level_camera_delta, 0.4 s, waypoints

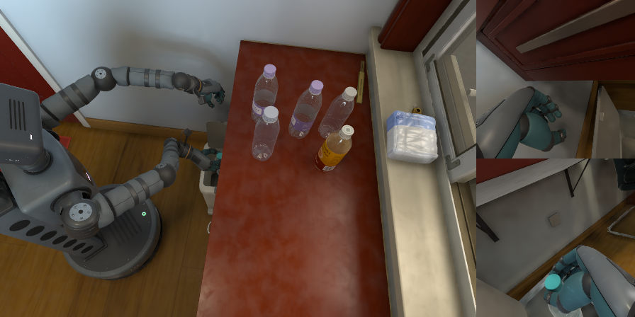R -38 1150 561, 73 54 42, 50 0 -87, 22, tips 15 24 125, 21 61 126, 5 61 126, -13 64 121, -28 56 109. L -59 990 735, 12 99 -2, -80 8 -59, 20, tips 15 -29 125, 21 -64 126, 4 -64 125, -12 -65 122, -28 -67 109. Camera 1609, 3 90 43, 100 -3 0

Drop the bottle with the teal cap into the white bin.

R500518500500500500486t502520495i499488496m500494497r500498499l500501500 L500518500500500500499t500500500i500500500m500500500r500499500l500500500
